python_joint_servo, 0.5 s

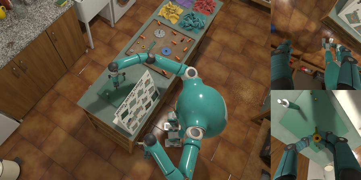R joints 123 47 -74 52 -82 102 106, 650 -176 120, -1 2 -100, -31 95 2, 13, tips 0 -15 145, 12 15 147, -12 14 146. L joints 117 100 -61 121 -62 104 -37, 387 311 170, -1 0 -100, 0 -100 0, 126, tips 0 75 145, 12 -74 147, -12 -74 147. Torso joints 379. Base. Camera 486 526 1520, 0 -42 -91, -100 -6 2
right.servo_j([2.144, 0.825, -1.284, 0.915, -1.440, 1.772, 1.842])
right.gripper.move(0.013)
right.move_thumb(0.000, -0.015, 0.145)
right.move_index(0.012, 0.015, 0.147)
right.move_middle(-0.012, 0.014, 0.146)
left.servo_j([2.050, 1.743, -1.059, 2.104, -1.089, 1.821, -0.642])
left.gripper.move(0.126)
left.move_thumb(0.000, 0.075, 0.145)
left.move_index(0.012, -0.074, 0.147)
left.move_middle(-0.012, -0.074, 0.147)
torso.move(0.379)
base.move(0.000, 0.000, 0.000)

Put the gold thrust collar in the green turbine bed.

right.servo_j([2.046, 0.837, -1.296, 0.994, -1.464, 1.673, 1.875])
right.gripper.move(0.000)
right.move_thumb(0.000, -0.007, 0.142)
right.move_index(0.012, 0.006, 0.143)
right.move_middle(-0.012, 0.009, 0.144)
